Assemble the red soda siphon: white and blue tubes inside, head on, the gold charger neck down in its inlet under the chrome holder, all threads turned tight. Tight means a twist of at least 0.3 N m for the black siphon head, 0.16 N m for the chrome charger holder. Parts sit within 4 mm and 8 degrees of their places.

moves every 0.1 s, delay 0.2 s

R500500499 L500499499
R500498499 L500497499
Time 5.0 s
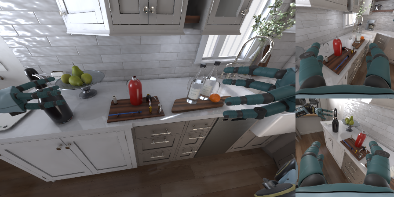C536 R550532302417529548546485588112t519434631i519566631m481566631r481434631e613590271 L417548326572507569569500427112t519566631i519434631m481434631r481566631e374570216

R500493499e500493500 L500492499e500493500
R501485499e500485500 L500485499e500485500
R501476498e500477500 L500476498e500478500
R501469498e502469501 L501469498e500473501
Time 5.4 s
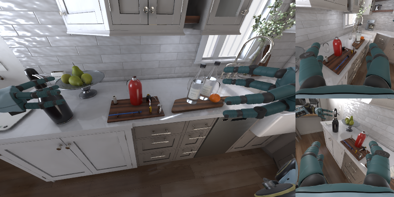C536 R550531302417529548546486588112t519434631i519566631m481566631r481434631e613590271 L417547326572507569569500427112t519566631i519434631m481434631r481566631e374570217

R500467498e503467501 L501467498e500472502
R500468499e502468501 L501468499e500472502
R500470499e501471500 L500470499e500472501
R500471499e500472500 L500472499e500472501
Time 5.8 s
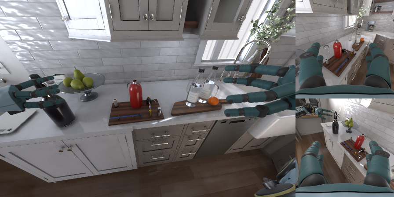C537 R553528301417529547545486588112t519434631i519566631m481566631r481434631e617588271 L420544323572507570570500428112t519566631i519434631m481434631r481566631e379569214

R500472499e499473500 L500472499e500472500
R501471498e500472500 L500471499e500472500
R501472498e500473500 L500471499e500472500
R501472498e500473500 L500472499e500473500
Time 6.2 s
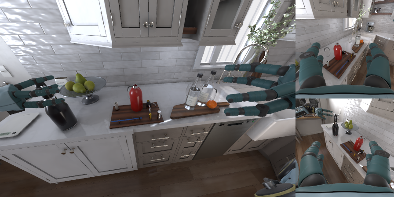C537 R550528302417529548546486588112t519434631i519566631m481566631r481434631e613587271 L416544326572507569569500428112t519566631i519434631m481434631r481566631e374568216

R500473499e500473500 L501473498e500473500
R500473499e499474500 L501473498e500474500
R500476499e497477499 L501476498e500473499
R500482498e496483498 L500481499e500477499
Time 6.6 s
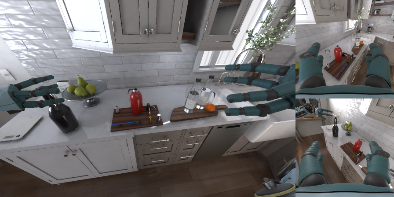C537 R554524301418529548546486587112t519434631i519566631m481566631r481434631e617583270 L421540326573507568569500427112t519566631i519434631m481434631r481566631e378564217

R501489498
hold
R501498499
hold
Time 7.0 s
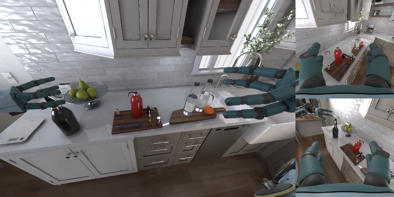C537 R549531302417529548546485588112t519434631i519566631m481566631r481434631e611589271 L415547325572507569569500428112t519566631i519434631m481434631r481566631e373569215

hold
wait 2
B503500499
B510499497
B521498494
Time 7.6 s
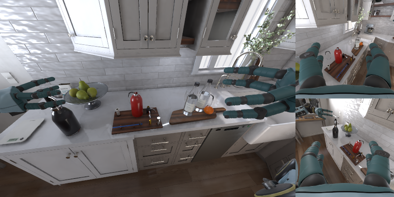C537 R549531302417529548546486588112t519434631i519566631m481566631r481434631e611589271 L415547325572507569569500428112t519566631i519434631m481434631r481566631e373569215

B531497491
L500502506 B540497489
B548496487
B553495485
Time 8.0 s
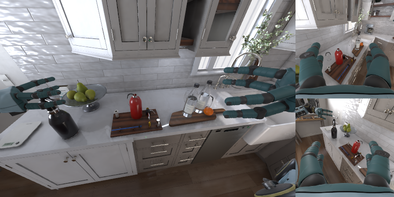C536 R551529302418529550547485587112t519434631i519566631m481566631r481434631e612587272 L418544329573507568568501427112t519566631i519434631m481434631r481566631e374567221

B556495484
B557495484
B556495484
B553495484
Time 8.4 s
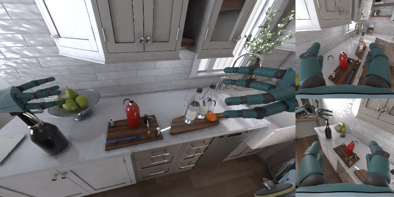C537 R549530304417529548546486588112t519434631i519566631m481566631r481434631e611589272 L416546329572507569569500427112t519566631i519434631m481434631r481566631e373568219

B548496486
B541497488
B533497491
B524498493
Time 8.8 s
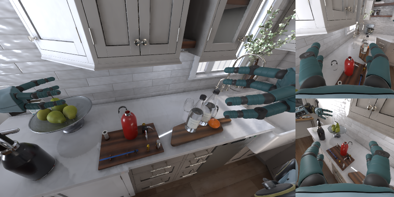C537 R550531303417529548546486588112t519434631i519566631m481566631r481434631e612589271 L417547327572507569569500427112t519566631i519434631m481434631r481566631e374569217

B514499496
hold
hold
hold
